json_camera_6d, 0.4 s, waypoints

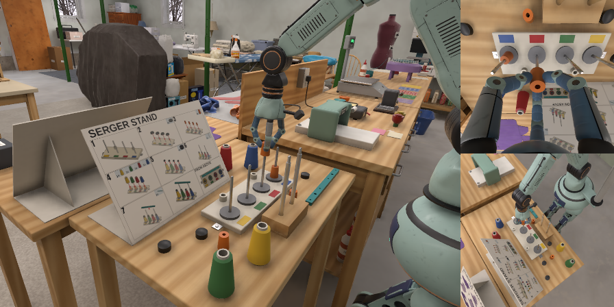R 111 -27 888, -6 92 40, -90 12 -41, 20, tips 0 -18 146, 16 9 146, -16 9 146. Camera 505, 5 -91 -41
{"arm": {"position": [0.111, -0.027, 0.888], "rotation": [0.422, 0.385, -0.821, -0.904, 0.118, -0.410], "gripper": 0.020, "thumb": [0.000, -0.018, 0.146], "index": [0.016, 0.009, 0.146], "middle": [-0.016, 0.009, 0.146]}}

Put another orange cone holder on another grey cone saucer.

{"arm": {"position": [0.108, 0.028, 0.913], "rotation": [0.422, 0.385, -0.820, -0.904, 0.118, -0.410], "gripper": 0.005, "thumb": [0.000, -0.008, 0.141], "index": [0.003, 0.002, 0.139], "middle": [-0.003, 0.002, 0.139]}}
